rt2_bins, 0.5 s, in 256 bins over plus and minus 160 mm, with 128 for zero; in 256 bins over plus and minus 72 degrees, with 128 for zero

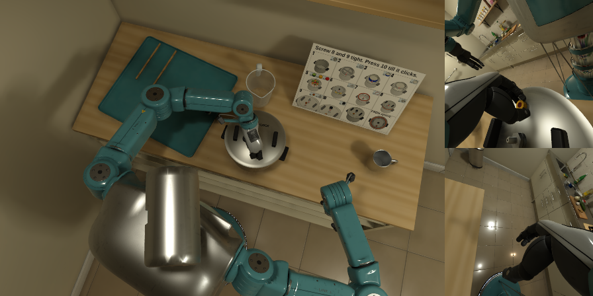R 330 -381 238, 14 27 -95, -41 -86 -30, 66, tips 15 7 124, 21 88 125, 4 88 125. L 405 -42 186, 0 0 -100, 55 84 0, 20, tips 16 -30 125, 24 -62 125, 6 -68 126. Base. Camera 60 -190 1395, 23 19 -95, 51 -86 -5

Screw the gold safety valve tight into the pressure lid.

0 128 128 128 128 128 128 80 128 128 128 128 128 128 128 128 128 128 128 128 128 128 128 200 127 124 128 128 129 128 129 132 128 128 128 128
